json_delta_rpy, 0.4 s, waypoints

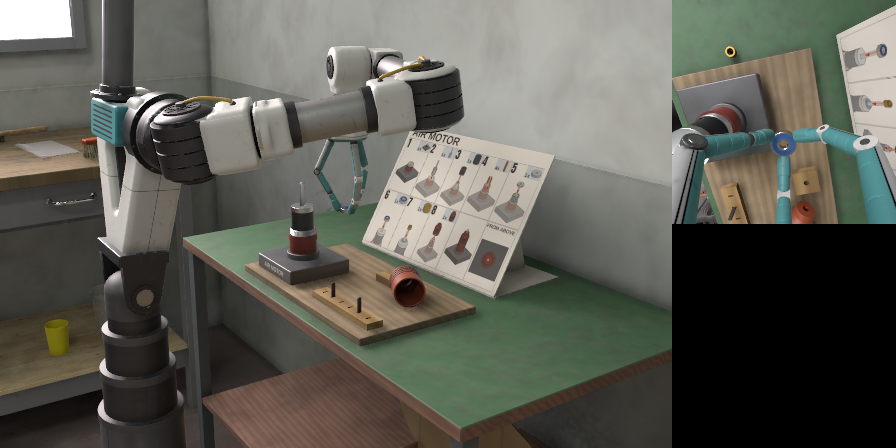R 465 -29 960, 0 0 -100, 74 -67 0, 23, tips 0 -18 198, 15 9 198, -16 9 198. Camera -433 -1378 1424, 52 80 -30, 84 -54 0

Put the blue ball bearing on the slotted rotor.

{"arm": {"position": {"x": -52.4, "y": 10.6, "z": 89.1}, "rotation": {"roll": -0.1, "pitch": 0.2, "yaw": 0.0}, "grip": 0.05, "thumb": {"thumb_x": 0.0, "thumb_y": 16.8, "thumb_z": -5.1}, "index": {"index_x": -21.9, "index_y": -13.0, "index_z": -9.2}, "middle": {"middle_x": 22.3, "middle_y": -13.9, "middle_z": -9.2}}}
